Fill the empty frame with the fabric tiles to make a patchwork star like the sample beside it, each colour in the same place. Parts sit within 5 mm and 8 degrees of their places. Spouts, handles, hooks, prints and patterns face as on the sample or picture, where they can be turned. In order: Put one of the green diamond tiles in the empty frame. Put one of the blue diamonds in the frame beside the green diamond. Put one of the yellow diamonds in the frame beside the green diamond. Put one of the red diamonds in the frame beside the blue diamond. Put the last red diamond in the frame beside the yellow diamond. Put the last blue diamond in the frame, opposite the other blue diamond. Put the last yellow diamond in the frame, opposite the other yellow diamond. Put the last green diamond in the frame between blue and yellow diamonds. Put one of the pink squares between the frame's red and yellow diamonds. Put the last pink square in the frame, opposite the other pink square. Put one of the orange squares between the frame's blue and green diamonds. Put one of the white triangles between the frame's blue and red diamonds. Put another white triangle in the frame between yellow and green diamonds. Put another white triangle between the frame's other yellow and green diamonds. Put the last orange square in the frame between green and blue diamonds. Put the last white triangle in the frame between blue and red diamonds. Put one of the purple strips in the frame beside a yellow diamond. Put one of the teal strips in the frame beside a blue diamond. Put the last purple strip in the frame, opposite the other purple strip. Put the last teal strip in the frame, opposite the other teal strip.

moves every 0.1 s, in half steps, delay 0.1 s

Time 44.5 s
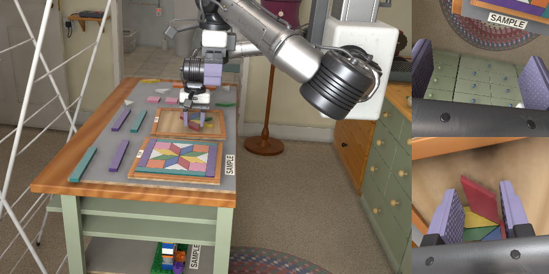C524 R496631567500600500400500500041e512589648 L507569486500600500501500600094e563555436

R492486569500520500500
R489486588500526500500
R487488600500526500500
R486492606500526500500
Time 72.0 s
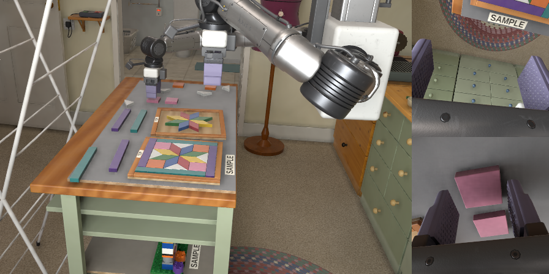C524 R455632635500600500512500599055e522583681 L507570487500600500501500600094e563555436

R500528500
R500524500
R500514500
hold
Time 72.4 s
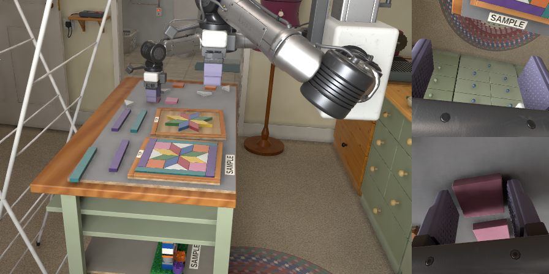C524 R455637634500600500512500599055e522586681 L507570486500600500501500600094e563555436

hold
hold
R500500500500502500490
hold
hold
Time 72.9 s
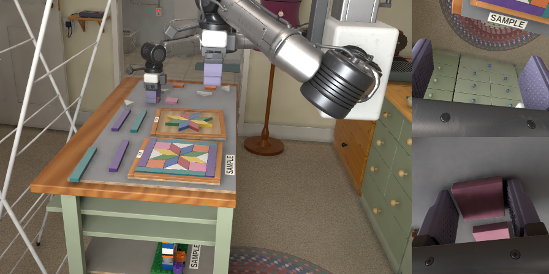C524 R455637634500600500513500599055e522586681 L507570487500600500501500600094e563555436

hold
hold
hold
R500490500
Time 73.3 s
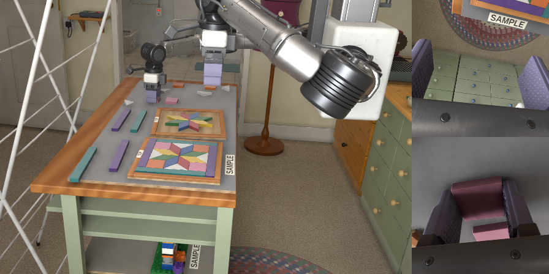C524 R455637634500600500513500599046e522586681 L507570487500600500501500600094e563555436

R500472500
R504460493500498500500
R509460482498496501500
R519468462494496500500e499482502
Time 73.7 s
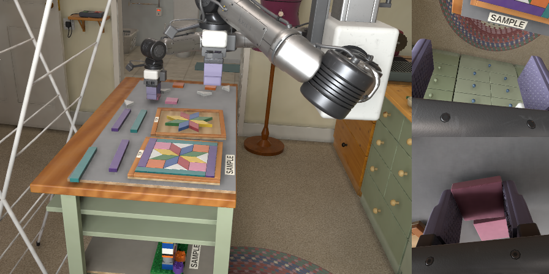C524 R456631634499600500512500599046e522583682 L507570487500600500501500600094e563555436

R531478443492494500500
R540486426489492501500
R546492415489492501500
R549498410489492501500
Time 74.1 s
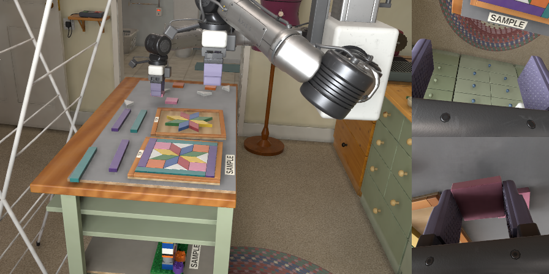C524 R462627621499600493508507599046e522582681 L507570487500600500501500600094e563555436

R550502408490492499500
R549506412490492499500
R544510421488492499500e490514476
R535514437490492499500e493512481
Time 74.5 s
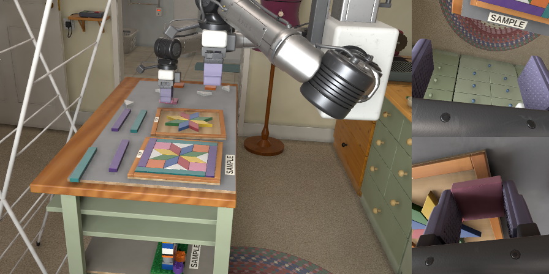C524 R473628603499599486502514599046e520585676 L507569486500600500501500600094e563555436

R523516459492494500500e496514486
R514514475e498508493
Re501506498
R501500498
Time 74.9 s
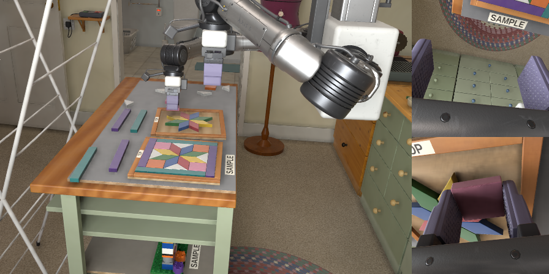C524 R477631595500598482499518598046e519587674 L507570486500600500501500600094e563555436

hold
hold
R500508500
R500516500
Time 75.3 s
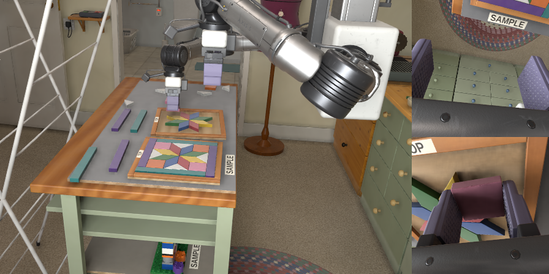C524 R477631595500598482499518598046e519588674 L507570487500600500501500600094e563555436

R500520500
R500516500
R502510499
R503504497
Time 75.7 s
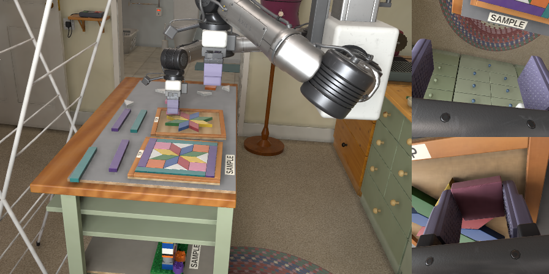C524 R477634595500598482499518598046e519589673 L507570487500600500501500600094e563555436

hold
hold
R500500500
hold
R500500500500500500509
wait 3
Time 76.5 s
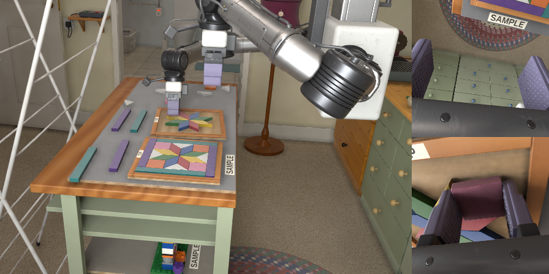C524 R478634594500598482499518598046e519590673 L507570487500600500501500600094e563555436

hold
hold
hold
R500500494
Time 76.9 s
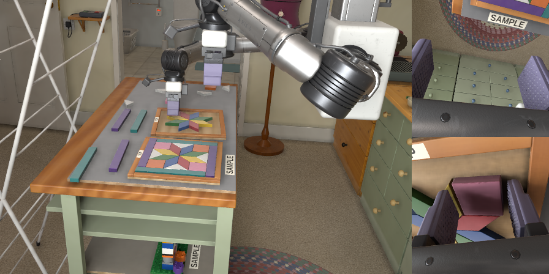C524 R478634594500598482499518598055e519590673 L507570487500600500501500600094e563555436

R501498490
R500484494
R499468504
R498472522502502501500
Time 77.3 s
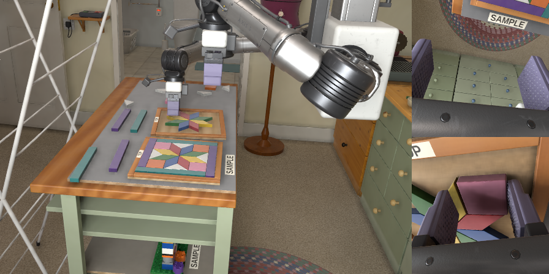C524 R478632593500598482499518598055e519588673 L507570486500600500501500600094e563555436

R496488541506502502500
R494494565510504501500e516484538
R489490586513504500500e521480548
R486492606513504500500e527480556
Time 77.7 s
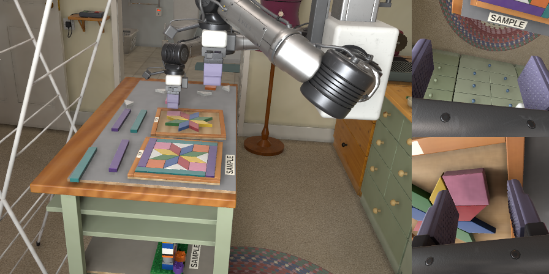C524 R477629603499599486501514599055e522585680 L507570486500600500501500600094e563555436

R485498614513504500500e531482557
R489506607513506498500
R490514593513506498500
R492520569511504499500
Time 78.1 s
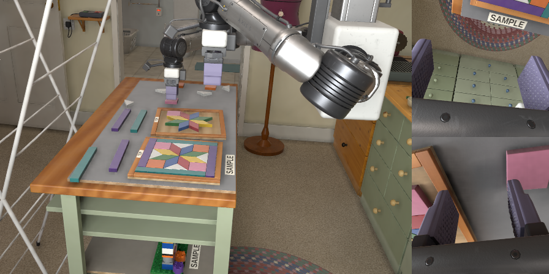C524 R474629625500600495504505600055e528583690 L507570487500600500501500600094e563555436

R495516546508502500500
R498510522
hold
hold
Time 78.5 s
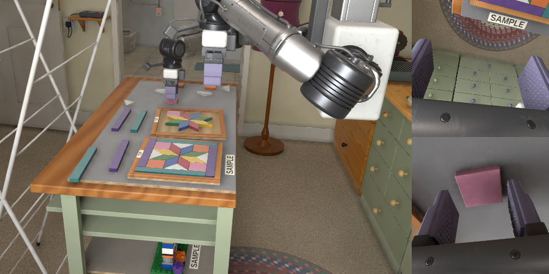C524 R473632634500600500506500600055e530583693 L507570487500600500501500600094e563555436

hold
hold
R500514500
R500526500
R501528498
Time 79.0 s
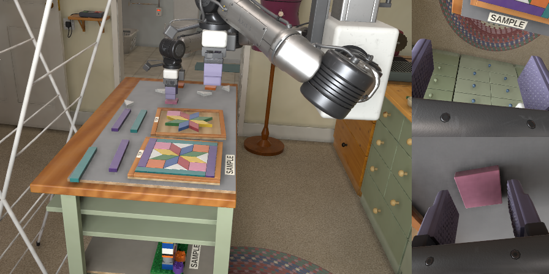C524 R473634634500600500506500600055e530584692 L507570487500600500501500600094e563555436

R501520498
R500510500500502500500
hold
hold
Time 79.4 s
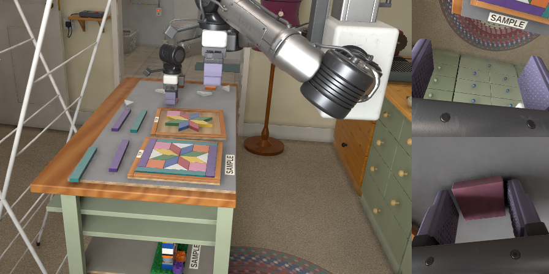C524 R473637633500600500506500600055e530586692 L507570487500600500501500600094e563555436

hold
R500500500500500500490
hold
hold
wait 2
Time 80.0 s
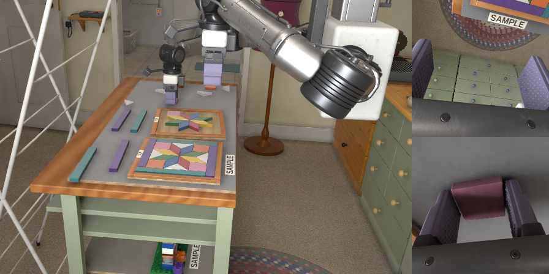C524 R473637633500600500506500600046e530586692 L507570487500600500501500600094e563555436

R500500500500500500497
hold
R500500500500500500508
R500498500
R500482500
R501464498
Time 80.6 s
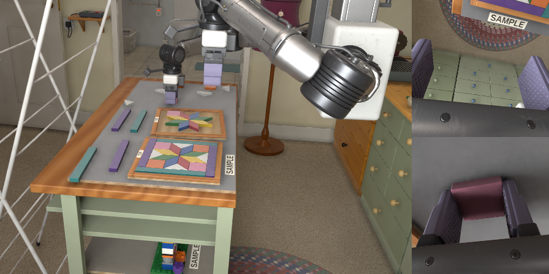C524 R473637633500600500506500600046e530585692 L507570487500600500501500600094e563555436

R506458487502498501500
R514464473
R525472451504498499500
R532480434506498500500e476486468
